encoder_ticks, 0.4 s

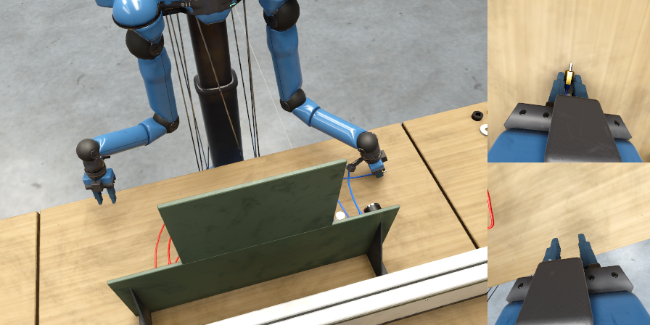R joints 59 -4 122 12 -107 -44, 298 -491 132, 25 -5 -97, -18 -98 0, 37. L joints 36 3 91 -17 -81 52, 391 517 16, 2 36 -93, 100 -6 0, 20. Torso joints 833. Base. Camera 1206 -141 1473, -56 10 -82, 25 97 -6
2715,2002,3434,2179,828,1547,37,2456,2087,3082,1860,1127,2636,20,833,0,0,2048

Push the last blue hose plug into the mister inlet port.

2714,2002,3435,2179,828,1548,37,2459,2084,3084,1861,1128,2636,0,833,0,0,2048
